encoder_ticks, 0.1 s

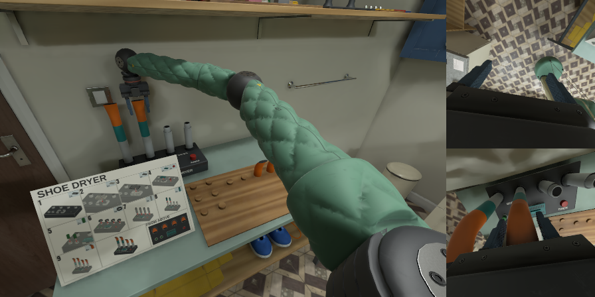R joints 97 27 -90 58 -87 96 -138, 1021 -220 335, 0 0 -100, -18 -98 0, 61. L joints 20 116 -8 103 117 -97 9, 528 693 539, 0 0 -100, 0 -100 0, 110. Torso joints 688. Base. Head -35 33. Camera 136 -48 667, 68 -49 -54, -58 -81 1
3150,2350,1028,2705,1063,3136,473,61,2280,3369,1962,3221,3383,939,2146,110,688,0,0,2048,1645,2419

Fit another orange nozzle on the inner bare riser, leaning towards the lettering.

3175,2342,1036,2688,1071,3165,466,61,2281,3369,1962,3222,3382,939,2146,110,688,0,0,2048,1645,2419
